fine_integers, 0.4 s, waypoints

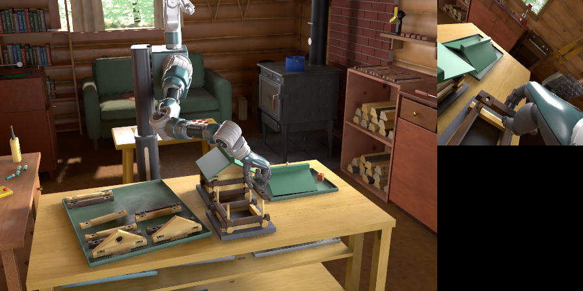R 287 -706 136, 0 1 -100, 98 18 0, 17, tips 15 29 124, 24 61 125, 7 62 126, -10 43 56, -22 41 51. Base. Camera 9 -2161 810, 10 94 -34, 99 -11 -2
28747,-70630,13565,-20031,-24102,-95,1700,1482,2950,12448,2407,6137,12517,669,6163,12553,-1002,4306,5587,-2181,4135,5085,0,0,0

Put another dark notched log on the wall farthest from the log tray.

28862,-70718,12761,-20124,-23929,3,220,1633,4640,11954,2260,5268,12240,610,5372,12239,-1034,4247,5612,-2142,4136,5083,6,7,0
